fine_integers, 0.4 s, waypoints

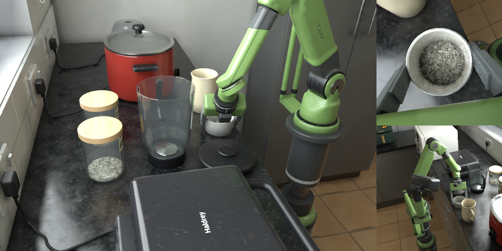R 288 -64 25, -12 -58 -81, -98 20 0, 87. Camera 599 782 547, -21 -83 -52, -97 23 2
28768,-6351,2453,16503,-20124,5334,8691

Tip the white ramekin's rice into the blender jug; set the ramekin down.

28955,-6128,3545,16797,-19919,5417,7699
